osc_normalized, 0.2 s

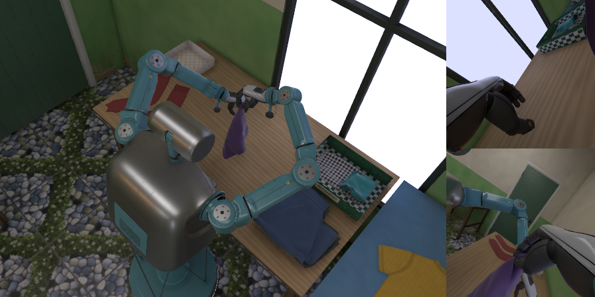R 465 27 374, -21 35 -91, -3 93 37, 0, tips 14 44 122, 21 55 124, 5 53 124. L 624 158 102, 15 -9 -98, -85 50 -18, 40, tips 15 -19 124, 21 -74 126, 4 -74 125. Base. Camera -347 -609 1538, 43 38 -82, 69 -72 3

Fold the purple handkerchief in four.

[-0.040, 0.034, 0.001, 0.007, -0.014, 0.167, 1.00, 0.000, 0.000, 0.000, 0.000, 0.000, 0.000, 0.000, 0.000, 0.000, 0.000, 0.000, 0.000, 0.000, 0.000, 0.000, 0.17, 0.000, 0.000, 0.000, 0.000, 0.000, 0.000, 0.000, 0.000, 0.000, 0.000, 0.000, 0.000]
